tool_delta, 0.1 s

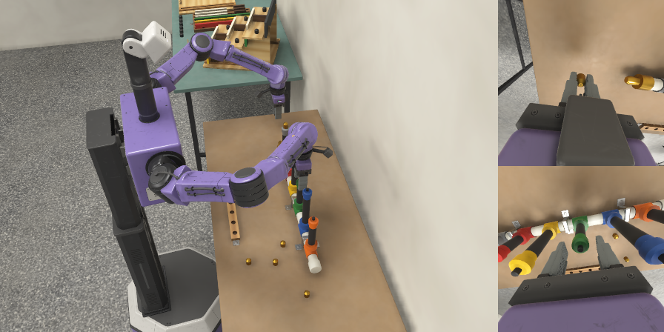R 135 1153 1128, 0 100 -1, 13 -1 -99, 54. L 79 1253 1643, 0 100 0, 13 0 -99, 18. Base. Camera 2146, -3 69 72, 100 4 0

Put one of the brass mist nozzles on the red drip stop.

R500501455 L499507429500499500483 B500500500
